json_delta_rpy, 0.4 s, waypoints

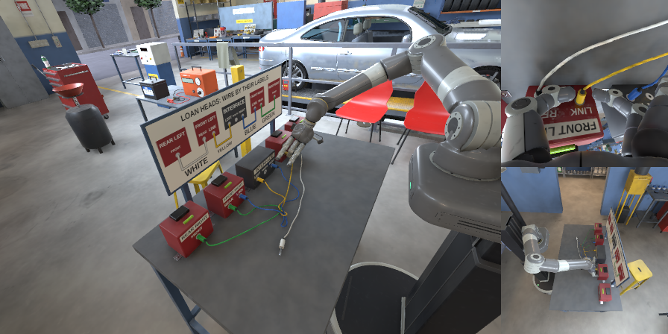R 628 -242 47, 38 18 -91, -3 98 19, 27, tips 0 -28 158, 30 125 157, 0 23 160, -30 124 157. Base. Camera 286 685 679, 44 -69 -58, -87 -49 -8

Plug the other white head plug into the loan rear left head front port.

{"arm": {"position": {"x": -25.2, "y": 31.9, "z": 44.4}, "rotation": {"roll": -4.3, "pitch": 0.5, "yaw": 4.4}, "grip": 0.16, "thumb": {"thumb_x": 0.0, "thumb_y": 1.7, "thumb_z": 0.1}, "index": {"index_x": 0.0, "index_y": -0.2, "index_z": 0.3}, "middle": {"middle_x": 0.0, "middle_y": 0.5, "middle_z": 0.2}, "ring": {"ring_x": 0.0, "ring_y": 0.4, "ring_z": -0.3}}}
